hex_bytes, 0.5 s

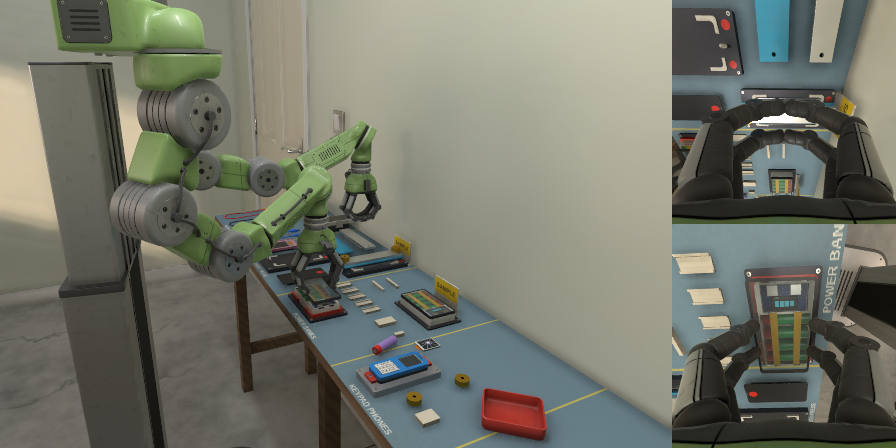R -47 520 1094, 1 100 -1, -91 0 -41, 53, tips 18 -34 146, 18 35 147, -18 35 147, -18 -37 147. L 72 450 1388, 0 100 0, 91 0 41, 0, tips 18 7 130, 18 -6 130, -18 -6 130, -18 7 130. Base. Camera 580, 0 32 95, 100 0 0

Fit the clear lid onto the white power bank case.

7DD81B8398017F87D2B18800800800800800800800800800800800800800800800800800800FFD800800800800800800800800800800800800800800800
